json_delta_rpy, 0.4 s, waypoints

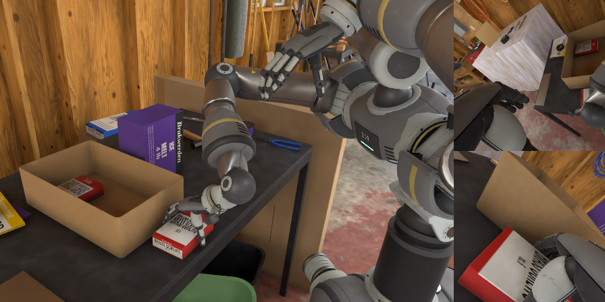R 647 -62 819, 14 -6 -99, 72 -68 14, 81, tips 13 -13 102, 18 94 102, 4 90 105, -10 92 101, -24 87 86. L 489 87 1205, 0 0 -100, -100 0 0, 81, tips 13 10 103, 18 -89 104, 3 -90 105, -11 -90 102, -24 -88 86. Camera 726 610 1366, -22 -87 -44, -97 22 6

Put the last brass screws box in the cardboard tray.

{"right": {"position": {"x": -0.7, "y": 0.8, "z": -1.3}, "rotation": {"roll": 0.2, "pitch": 0.2, "yaw": 0.1}, "grip": 0.88, "thumb": {"thumb_x": 0.0, "thumb_y": 11.8, "thumb_z": 3.7}, "index": {"index_x": 0.0, "index_y": -7.3, "index_z": 2.4}, "middle": {"middle_x": 0.0, "middle_y": -3.4, "middle_z": 0.8}, "ring": {"ring_x": 0.0, "ring_y": -4.9, "ring_z": 1.2}, "little": {"little_x": 0.0, "little_y": -2.7, "little_z": 2.0}}, "left": {"position": {"x": 0.2, "y": 0.1, "z": 0.0}}}
